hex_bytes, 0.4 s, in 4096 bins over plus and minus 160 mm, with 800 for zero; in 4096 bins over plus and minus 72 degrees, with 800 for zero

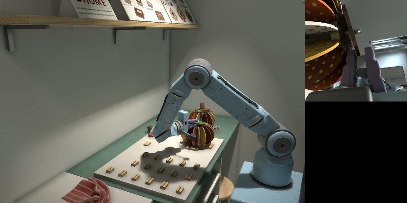R 199 440 1207, 84 2 55, 2 -100 2, 13. Base. Camera 581, 0 26 97, 100 0 0

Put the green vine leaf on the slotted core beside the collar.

7E07FB7A8800800800D1C800800800
